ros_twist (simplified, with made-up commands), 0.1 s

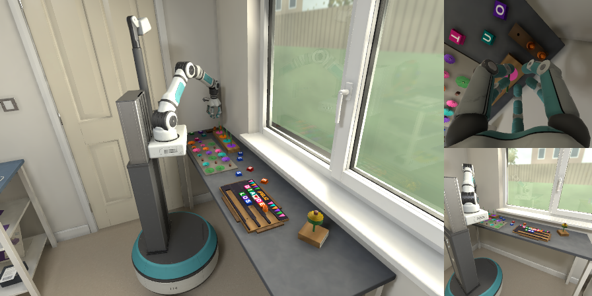R 380 569 158, -3 9 -100, 100 -2 -4, 33, tips 0 -24 147, 23 -8 147, 14 19 147, -15 20 147, -23 -7 146. Base. Camera 274 -1388 776, 7 90 -42, 99 -10 -6

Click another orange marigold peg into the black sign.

twist: {linear: {x: 0.003, y: 0.207, z: -0.103}, angular: {x: 0.03, y: -0.04, z: 0.06}}
gripper: {position: 0.032}
thumb: {thumb_x: 0.000, thumb_y: 0.000, thumb_z: 0.000}
index: {index_x: 0.000, index_y: 0.000, index_z: 0.000}
middle: {middle_x: 0.000, middle_y: 0.000, middle_z: 0.000}
ring: {ring_x: 0.000, ring_y: 0.000, ring_z: 0.000}
little: {little_x: 0.000, little_y: 0.000, little_z: 0.000}
cmd_vel: {linear: {x: 0.000, y: 0.000}, angular: {z: 0.00}}
